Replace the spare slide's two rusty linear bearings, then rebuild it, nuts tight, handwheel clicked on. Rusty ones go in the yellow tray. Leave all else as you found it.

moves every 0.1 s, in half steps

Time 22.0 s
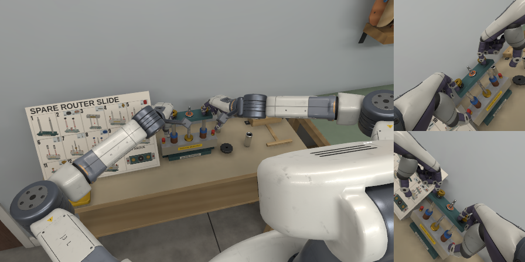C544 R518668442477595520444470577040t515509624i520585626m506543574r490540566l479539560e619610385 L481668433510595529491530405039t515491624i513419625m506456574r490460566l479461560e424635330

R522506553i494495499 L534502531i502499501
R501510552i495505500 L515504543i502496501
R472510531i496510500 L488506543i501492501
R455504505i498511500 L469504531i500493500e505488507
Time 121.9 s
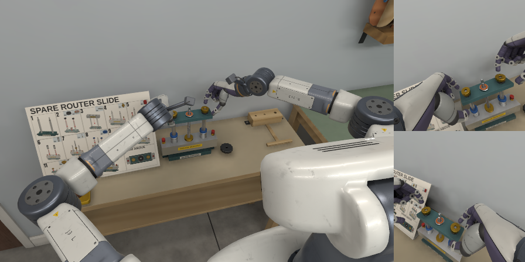C544 R516661453452586485458492590030t515516625i515578625m506544574r490540566l478540560e617616387 L482661437524591533534524409033t515484625i514415625m507457574r490460566l478461560e426635333

R480506519473506521500 L499502516500472479500
R488518510481504515500 L501496511499472480500
R493532507489502506500 L502498515499470480500i500502500
R497528506496502502500 L502502518498470479500
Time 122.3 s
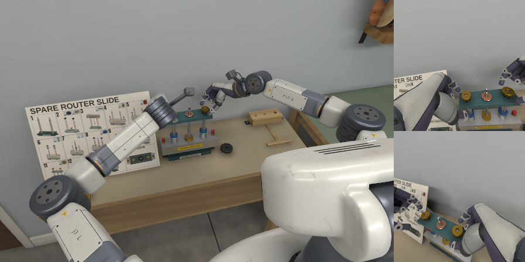C544 R514665454445580476460500592030t515516625i515578625m506544574r490540566l478540560e612623388 L482660440530587539555517418029t515483625i515422626m507457574r490460566l478461560e430638336

L501504520499470477500
L501498517500470479500
L501500514499470480500e522504517
L502502515498472479500e522502517
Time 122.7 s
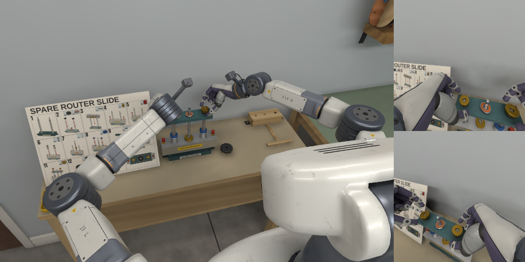C544 R514665454444580476461500592030t515516625i515578625m506544574r490540566l478540560e612624388 L483660443535582545573506432029t515483625i515423626m507457574r490460566l478461560e434640339

L502510518499474480500e522508515
L502526513499482486500
L502534504500492494500
L500522500
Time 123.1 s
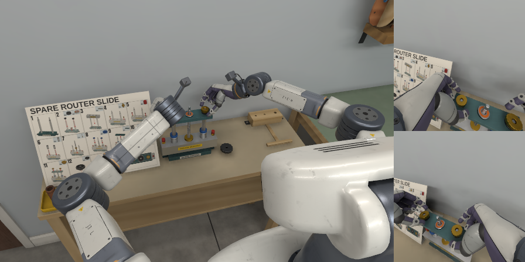C544 R514665454444580476461500592030t515516625i515578625m506544574r490540566l478540560e612624388 L483665446536580548580500440029t515483625i515423626m507457574r490460566l478461560e438643341

L499508499
hold
hold
Rt500508500i500493500 Lt500493500i500508500
Rt500513500i500488500 Lt500488500i500513500
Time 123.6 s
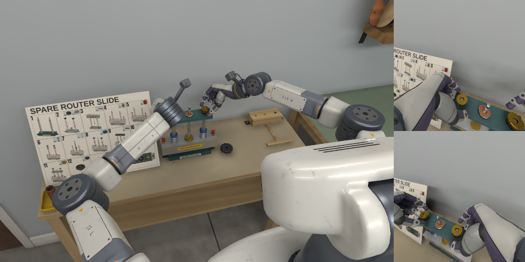C544 R514665454444580476461500592028t515517625i515576625m506544574r490540566l478540560e612624388 L483665446536580548580500440027t515482625i515424626m507457574r490460566l478461560e438643341

Rt500513500i500488500 Lt500488500i501513500
Rt500511500i501489500 Lt500489500i500507500
Rt500504499i501495499m500500499 Lt500499499
Rt501512496i502487496m500500497r500500497l501500498 Lt501490497i502512497m500500498r500499499l501500498
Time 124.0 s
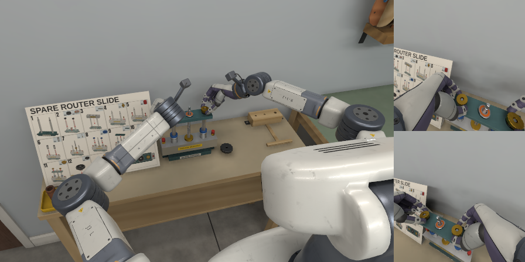C544 R514665454444580476461500592013t515528625i515567626m507544574r490540566l478540560e612624388 L483665446536580548580500440015t515474625i514433626m507457574r490460566l478461560e438643341

Rt502520492i503479492 Lt502482494i503520493m500500497r500500497
Rt502521493m500500497r500500497l501500497 Lt502477492i504524491m500500497l501500497
R501500499500502500500t503523492i504478492m500500497r500500497 Li504522492m500500497r500500497
R501500499500512500500i504478493m500500497l501500498 L501498501500510500500t502479494i503520494m500500497r500500497l501499497
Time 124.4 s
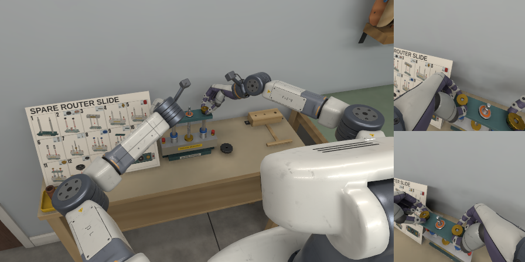C544 R514665454444580476461500592011t515528624i515566625m507544571r490540562l479540557e612624388 L483666446536580548580500440013t514474624i515435625m507456571r490460563l479461557e438643341

R501500499500524500500m500500497r500500497l500500498 L500498503500522500500t502486497i502513496m500500497r500500497
R501498496500532500500m500500497l500500498 L497500503500530500500t502489498i501511497m500500497r500500497l500500498
R501500496500534500500m500500497r500501497l500500498 L497500503500534500500m500500497r500499497l500500498
R501500496500536500500e497448497 L497500503500536500500t501488497i502512497m500500497l500500498
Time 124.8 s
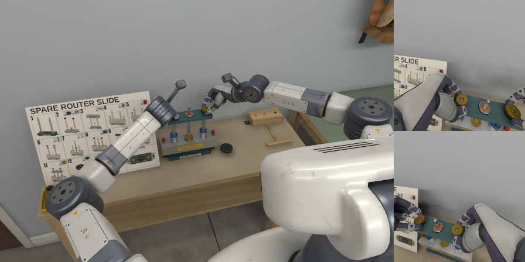C544 R514665454441580488480500598011t515529624i516566626m507544567r490540559l479540554e614616387 L483666446545580540567500426013t516474625i515435625m507456567r490460559l479461554e434643338

R501500496500538500500t503522493m500500497r500501498l500501498 L499498501501536499500t500487497m500500497r500499498l500499498e483490489
R501500496500538500500 L497498503501536499500t499485496i502514496m500500497r500499498
R501500496500538500500 L497498503500536500500t499483495i503516495m500499498l500499499
R501500496500538500500m500501498r500501499l500501499 L497498503500536500500t499481494i503518494r500499499l500499499
